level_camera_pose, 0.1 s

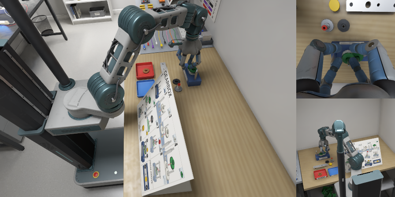R 181 577 663, 1 100 0, 64 0 77, 32, tips 0 -26 157, 25 0 157, 0 25 157, -25 0 157. Base. Camera 1553, -4 80 60, 100 5 0
R545644416501600500564500577032t500500500i500500500m500500500r500500500 B500500500

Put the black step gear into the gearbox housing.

R537652414500600500564500577032i501500500m500501500
